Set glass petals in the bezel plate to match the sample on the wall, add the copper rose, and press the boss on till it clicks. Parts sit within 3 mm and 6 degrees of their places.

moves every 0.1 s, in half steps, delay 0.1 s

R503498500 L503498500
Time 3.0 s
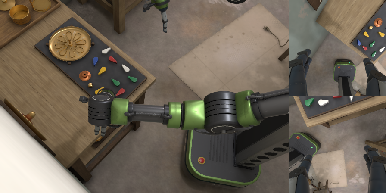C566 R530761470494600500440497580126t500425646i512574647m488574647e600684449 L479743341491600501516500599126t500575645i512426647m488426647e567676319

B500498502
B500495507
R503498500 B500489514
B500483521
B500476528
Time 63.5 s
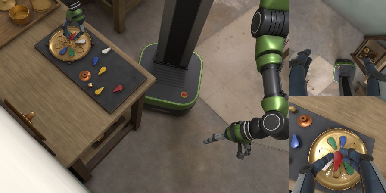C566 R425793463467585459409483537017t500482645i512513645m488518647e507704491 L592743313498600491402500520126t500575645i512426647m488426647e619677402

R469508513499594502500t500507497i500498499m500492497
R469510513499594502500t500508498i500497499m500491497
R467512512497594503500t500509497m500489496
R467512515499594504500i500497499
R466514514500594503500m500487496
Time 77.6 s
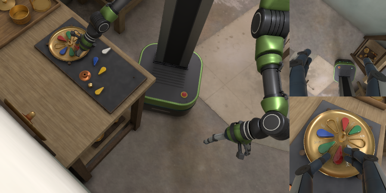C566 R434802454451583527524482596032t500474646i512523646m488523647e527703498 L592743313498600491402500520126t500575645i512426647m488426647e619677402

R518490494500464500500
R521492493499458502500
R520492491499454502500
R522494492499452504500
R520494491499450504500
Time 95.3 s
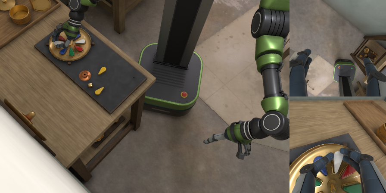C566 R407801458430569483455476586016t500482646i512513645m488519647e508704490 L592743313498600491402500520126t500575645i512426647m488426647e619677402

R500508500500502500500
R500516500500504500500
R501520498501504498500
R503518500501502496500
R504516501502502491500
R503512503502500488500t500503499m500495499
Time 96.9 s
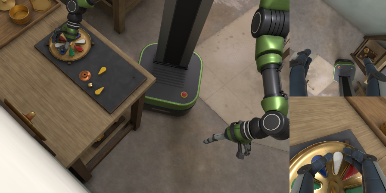C566 R406805458434574485455478587028t500477645i512522646m488523647e503704489 L592743313498600491402500520126t500575645i512426647m488426647e619677402

Rt500494500
Rt500494501
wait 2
R507486501
R510472498501500498500t500495502
R521462483502494491500
R536460465505490484500t500500501
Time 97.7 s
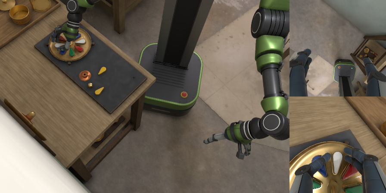C566 R407803458435574485455478587034t500472646i512523646m488523647e506704489 L592743313498600491402500520126t500575645i512426647m488426647e619677402

R559464440508482471500t500504499
R579468417513476459500
R592474405516470451500
R600480395520468449500
R602488392523468449500t500501500
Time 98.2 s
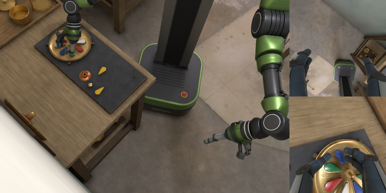C566 R420797444456588483439485578031t500475645i512523646m488523647e510704488 L592743313498600491402500520126t500575645i512426647m488426647e619677402

R603494391526468449500
R600500395526470452500
R592506402525472456500
R577510421520478465500
R559514440516482474500
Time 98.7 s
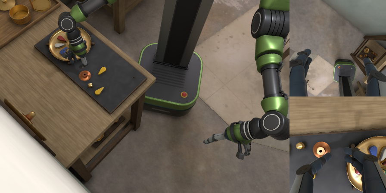C566 R440797423489599494422495562030t500476645i512523646m488523647e499702479 L592743313499600491402500520126t500575645i512426647m488426647e619678402

R539510464509490482500
hold
R511500496501498496500
hold
hold
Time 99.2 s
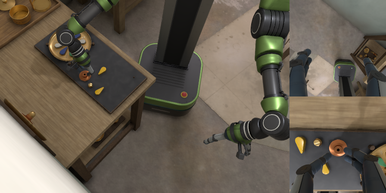C566 R446799417499600499418499557030t500476645i512523646m488523647e495701475 L592743313498600491402500520126t500575645i512426647m488426647e619678402

hold
R500524500t500499500i500501500m500501499
R500544500
R500546503m500501500
R502532504t500499500i500501500
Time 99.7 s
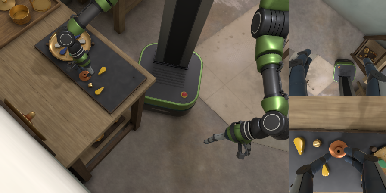C566 R446803416499600499417499556031t500475645i512524646m488524646e491699472 L592743313498600491402500520126t500575645i512426647m488426647e619678402

R503516505
hold
hold
hold
hold
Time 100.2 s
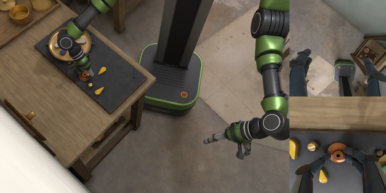C566 R445806417498600499418499557033t500474645i512524646m488524647e490699471 L592743313498600491402500520126t500575645i512426647m488426647e619678402

hold
Rt500508500i500492500m500491500
Rt500503499i500498499m500498499
Rt500509497i500494498m500493498
R506500502t500514495i500490497m500488496
Rt500514495i500489497m500487497
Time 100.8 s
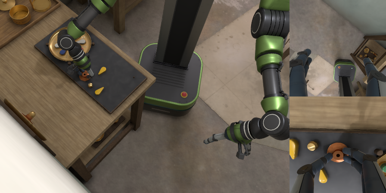C566 R445807417499600499418499557020t500482644i512518645m488519645e490699471 L592743313498600491402500520126t500575645i512426647m488426647e619678402

R504494501m500490498
R503488503i500491497
R503480503t500511496
R496472515500502500500i500490497
R484466539500508500500
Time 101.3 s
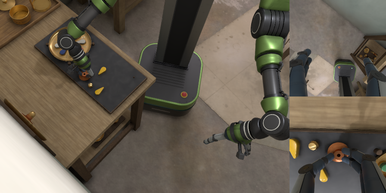C566 R445805417499600499418499557016t500483643i512518645m488516645e491699472 L592743313498600491402500520126t500575645i512426647m488426647e619678402

R468464572502516501500
R450462606502524501500
R436462634503530503500
R428464650503534503500
R428468653503536503500
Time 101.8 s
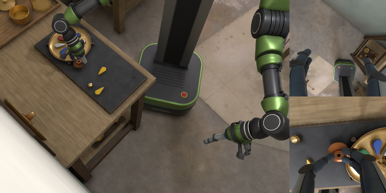C566 R435798437498600500427498569016t500483643i512518645m488516645e496702482 L592743313498600491402500520126t500575645i512426647m488426647e619678402

R432474645503534503500
R443482626504530501500
R454488602504522501500
R469494570504516501500
R483498540
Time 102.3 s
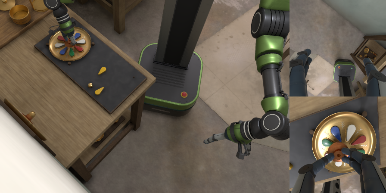C566 R424794460498600502442497581016t500483643i512518645m488516646e495702487 L592743313498600491402500520126t500575645i512426647m488426647e619677402

hold
hold
hold
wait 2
R503502503
R504508501
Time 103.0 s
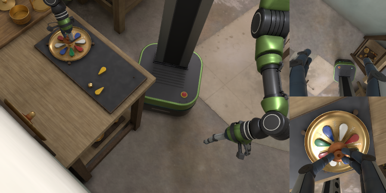C566 R422795462498600503443496582016t500483643i512518645m488516646e494702487 L592743313498600491402500520126t500575645i512426647m488426647e619678402

R504512501501500498500
R504512501
R503512503
R503512503
R503514503
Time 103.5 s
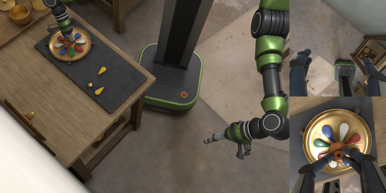C566 R423797462498600504443496582016t500483643i512518645m488516646e492701487 L592743313498600491402500520126t500575645i512426647m488426647e619678402

R503514503
R503514503
R503514503
R503514503
R504512501
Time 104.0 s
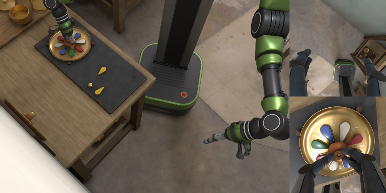C566 R423801462499600504443496582016t500483643i512518645m488516646e490701487 L592743313498600491402500520126t500575645i512426647m488426647e619678402

R504512501
R504508501
hold
hold
hold
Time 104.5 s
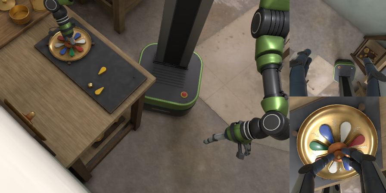C566 R423802462498600504443496582016t500483644i512518645m488516645e489701486 L592743313498600491402500520126t500575645i512426647m488426647e619678402

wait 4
Rt500510497i500489496m500492497
hold
hold
R506500502t500505498i500494498m500495498
Rt500501500i500499500m500499500
Rt500499500i500501500m500501500
Rt500497500i500503500m500503500
Rt500497500i500503500m500503500
R503500503t500497500
hold
Rt500497500
R503492503
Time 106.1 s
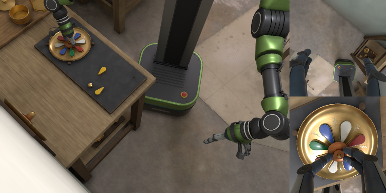C566 R423803462499600504443496582024t500479644i512522646m488520646e489701487 L592743313498600491402500520126t500575645i512426647m488426647e619677402

R503478503
R509460489499496504500t500499501m500502500
R522448466496490512500t500498501i500501500m500503500
R541442433491482521500i500502500
R561446398485472529500t500498501i500502501m500503501
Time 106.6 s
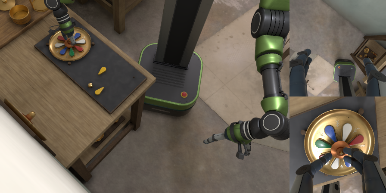C566 R425796458493600502440494580028t500477645i512522646m488522646e498703487 L592743313499600491402500520126t500575645i512426647m488426647e619677402

R576456371480464538500
R585470353475460541500
R590486347471458543500
R591502345467456541500
R587518350466456539500
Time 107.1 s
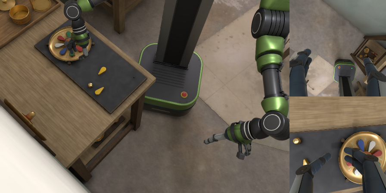C566 R440790429469594482424487563031t500475645i512524647m488524647e516704491 L592743313498600491402500520126t500575645i512426647m488426647e619678402

R583532359466458536500
R573542377468464531500
R558550403474472523500
R541546433480480515500
R524532463
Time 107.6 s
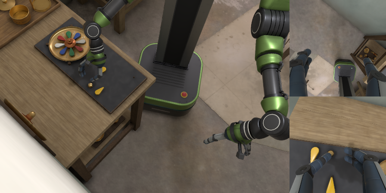C566 R453797405459581457414481547031t500475645i512524647m488524647e516704490 L592743313498600491402500520126t500575645i512426647m488426647e619678402

hold
hold
hold
hold
hold
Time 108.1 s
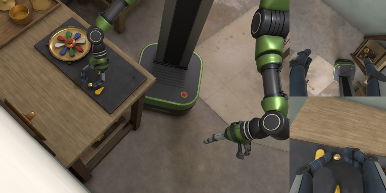C566 R454799403459579454413481546031t500475645i512524647m488524647e515704489 L592743313498600491402500520126t500575645i512426647m488426647e619678402

R500522500
R498540499
R498546499
R500534500
R502518501
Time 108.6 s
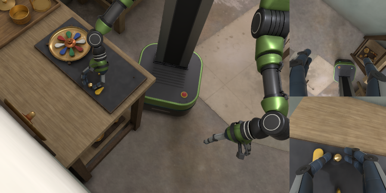C566 R453806402459579454413481546031t500475645i512524647m488524647e511704486 L592743313498600491402500520126t500575645i512426647m488426647e619678402

hold
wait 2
Rt500499501
hold
Rt500503501i500495500m500495500
Rt500505500
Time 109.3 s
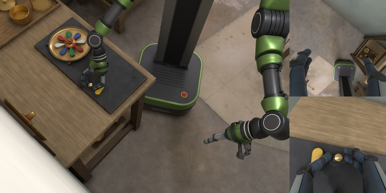C566 R453806402459579454413482546031t500476645i512524647m488524647e510704485 L592743313498600491402500520126t500575645i512426647m488426647e619678402

Rt500505500i500495500m500495500
Rt500506500i500494500m500494500
Rt500503500i500498500m500498500
Rt500504499i500497499m500497499
Rt500506497i500496498m500495498
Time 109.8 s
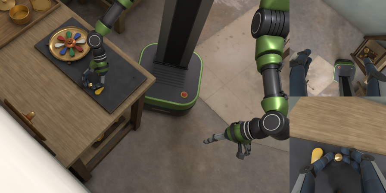C566 R453806402459579454413481546019t500482646i512517647m488518647e510704485 L592743313498600491402500520126t500575645i512426647m488426647e619678402

Rt500509496i500494497m500492497
Rt500505498i500497499m500494498
R502486501t500502500i500500501m500495499
R501474506
R492468522500504500500
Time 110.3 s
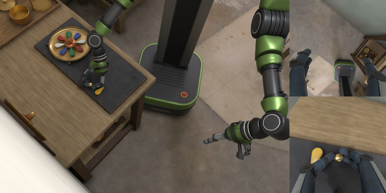C566 R453806402459579454413481546015t500483645i512513645m488518647e511704486 L592743313498600491402500520126t500575645i512426647m488426647e619678402

R481470546502508501500t500503499
R464472576500514503500t500504498i500499499m500494498
R451472602500518503500t500505498i500498499m500493498
R442472620500520503500t500506498i500497499
R437474629502522501500t500507498m500491497
